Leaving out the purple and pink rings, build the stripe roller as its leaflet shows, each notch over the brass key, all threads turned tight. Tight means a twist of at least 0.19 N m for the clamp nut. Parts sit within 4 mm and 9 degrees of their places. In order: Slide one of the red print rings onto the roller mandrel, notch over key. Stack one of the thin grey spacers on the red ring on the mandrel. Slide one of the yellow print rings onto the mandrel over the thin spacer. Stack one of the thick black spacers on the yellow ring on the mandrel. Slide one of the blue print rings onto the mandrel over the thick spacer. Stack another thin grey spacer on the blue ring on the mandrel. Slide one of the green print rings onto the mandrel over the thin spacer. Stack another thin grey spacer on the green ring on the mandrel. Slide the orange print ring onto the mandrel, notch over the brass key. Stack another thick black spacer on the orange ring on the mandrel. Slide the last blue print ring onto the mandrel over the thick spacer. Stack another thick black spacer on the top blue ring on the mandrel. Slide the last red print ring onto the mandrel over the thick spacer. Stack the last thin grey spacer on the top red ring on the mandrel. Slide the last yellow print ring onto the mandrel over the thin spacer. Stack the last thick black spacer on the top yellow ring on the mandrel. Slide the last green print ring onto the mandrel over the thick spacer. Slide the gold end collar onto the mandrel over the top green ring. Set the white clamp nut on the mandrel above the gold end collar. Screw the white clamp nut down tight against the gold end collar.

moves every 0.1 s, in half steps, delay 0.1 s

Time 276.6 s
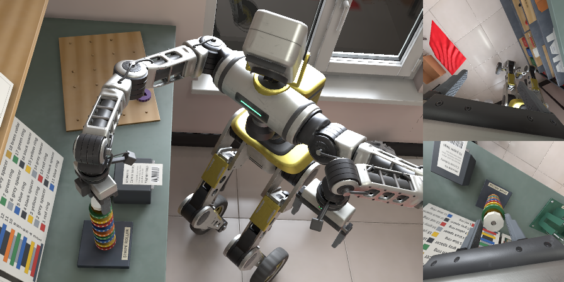C551 R456772413501600500564499423041e468734482 L585761397500600500428500569110e652731405

hold
R500500500500520500500
R500500500500554500500
R500500500500582500490
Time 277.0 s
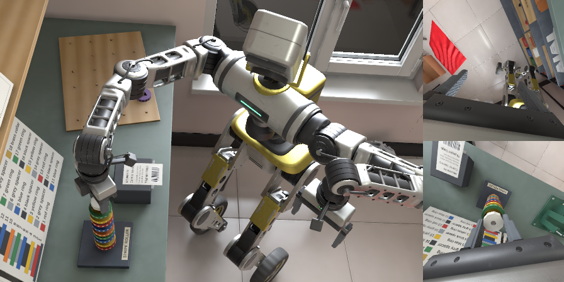C551 R456772413501600500556499417041e468734482 L585761397500600500428500569110e652731405

R500500500500598500500
R500500500502604499500e504490500
R500500500502608499500
R500500500500608500500
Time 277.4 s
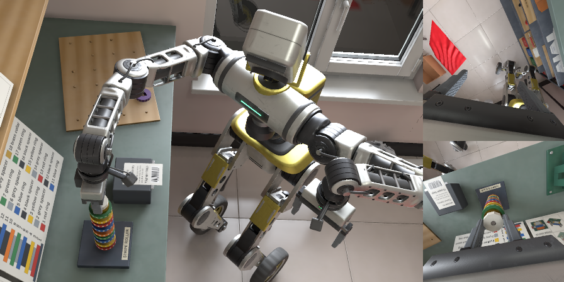C551 R456772413500600500488500401041e468733482 L585761397500600500428500569110e652731405

R500500500502608499500
R500500500502608499500
R499500498500608500500
R499500498500608500500
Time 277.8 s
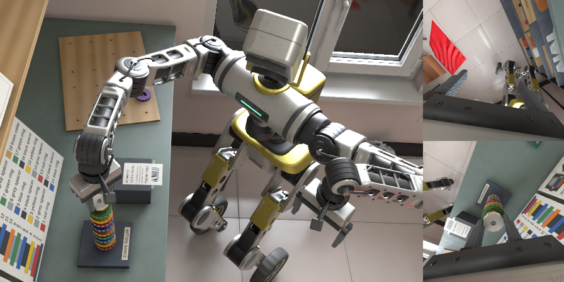C551 R456772413500600500415500447041e468732483 L585761397500600500428500569110e652731405

R499500498500608500500
R499500498499608498500
R499500498499608498500
R499500498499608498500
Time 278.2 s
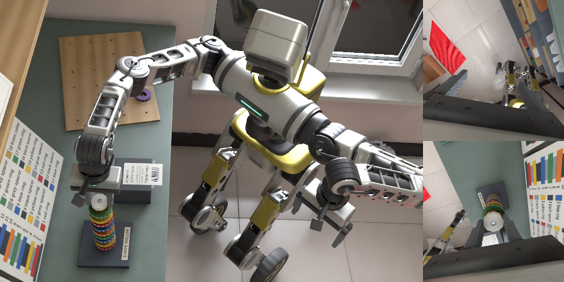C551 R456772413500600500401500513041e468731483 L585761397500600500428500569110e652731405

R499500498499608498500
R499500498499608498500
R499500498499608498500
R499500498499608498500
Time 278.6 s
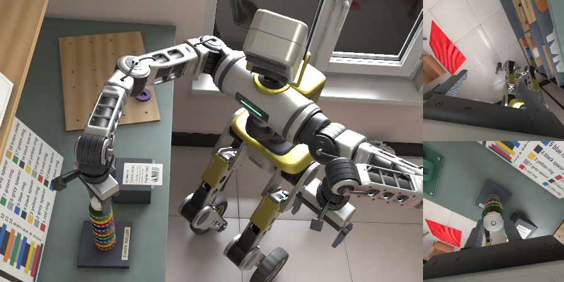C551 R456772413500600500439500580041e469731483 L585761397500600500428500569110e652731405

R497500499499610498500
R497500499500610500500
R497500499500608500500
R497500499500608500500
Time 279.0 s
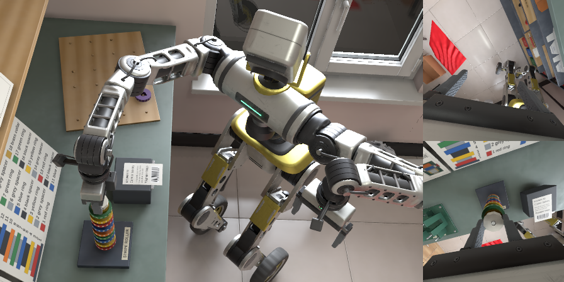C551 R456772413500600500514500599041e469730482 L585761397500600500428500569110e652731405

R497500499500608500500
R498500501500604500500
R498500501500596500500e503488503
R498500501500570500500
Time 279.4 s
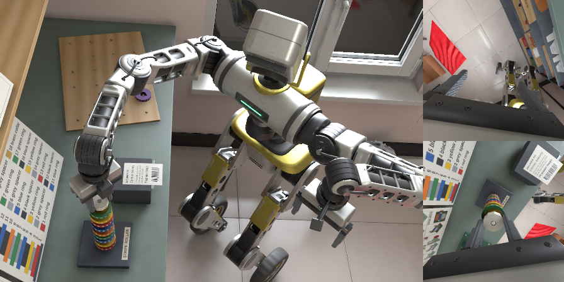C551 R456772413500600500584500555041e469729483 L585761397500600500428500569110e652731405

R498500501500534500500
hold
hold
R498500501500500500510
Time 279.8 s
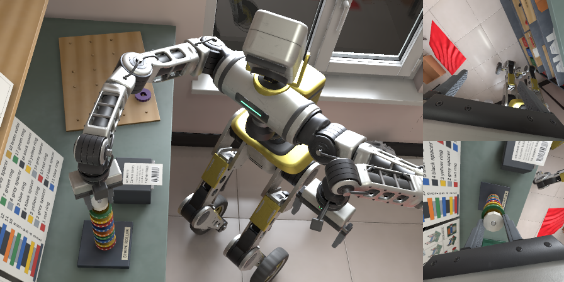C551 R456772413500600500591500542041e470728483 L585761397500600500428500569110e652731405

R498500501500500500509
R500500500500494500500
R502502499500464500500
R502502499500432500500
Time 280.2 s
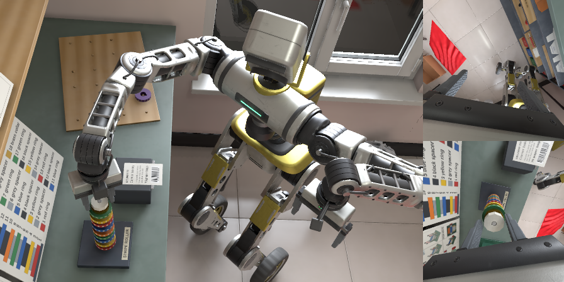C551 R455772413500600500589500545050e470728483 L585761397500600500428500569110e652731405

R500500500500408500500
R500500500500398500500
R500500500500392500500
R500500500498392501500
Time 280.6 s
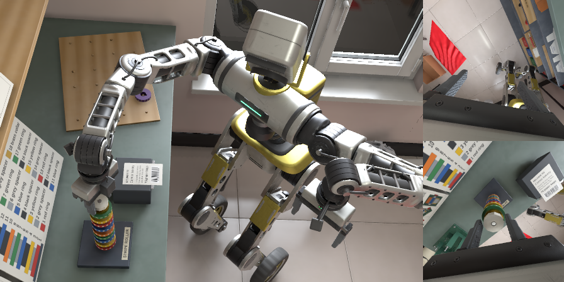C551 R456772413501600500532500595050e469729482 L585761397500600500428500569110e652731405

R500500500498392501500
R500500500500392500500
R500500500500392500500
R500500500500392500500
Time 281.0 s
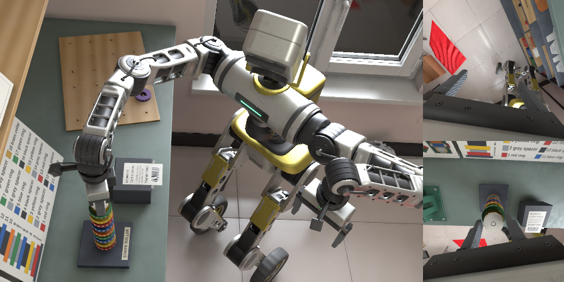C551 R456772413501600500464500593050e469730483 L585761397500600500428500569110e652731405

R500500500498392501500
R499500498498392501500
R500500500500392500500
R502500499500392500500
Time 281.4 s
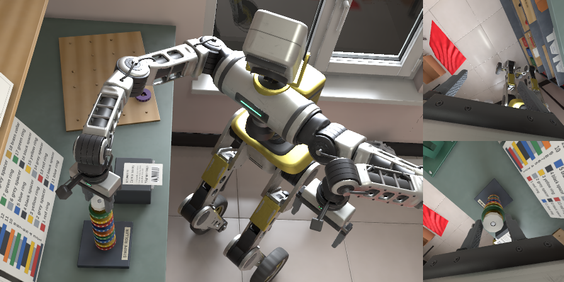C551 R455772413500600500408501540050e468731483 L585761397500600500428500569110e652731405

R500500500500392500500
R498500501500394500500
R500500500500394500500
R502500499498392501500
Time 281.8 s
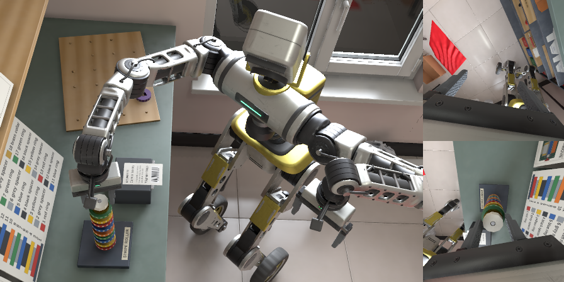C551 R456772413501600500407501463050e469732482 L585761397500600500428500569110e652731405

R500500500498392501500
R498500501500392500500
R500500500500392500500
R502500499500392500500
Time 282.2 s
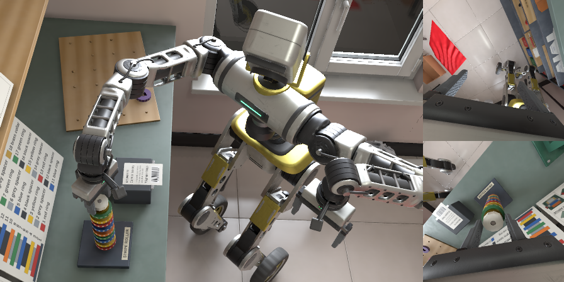C551 R456772413500600500461500408050e468733482 L585761397500600500428500569110e652731405

R500500500500392500500
R500500500500394500500
R500500500500402500500
R500500500500414500500
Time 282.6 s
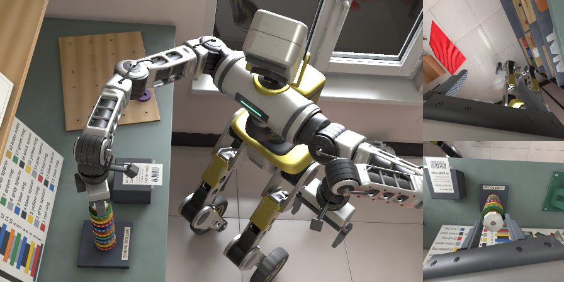C551 R456772413500600500537500407050e468733482 L585761397500600500428500569110e652731405

R500500500500448500500
R500500500500480500500
hold
R500500500500500500481
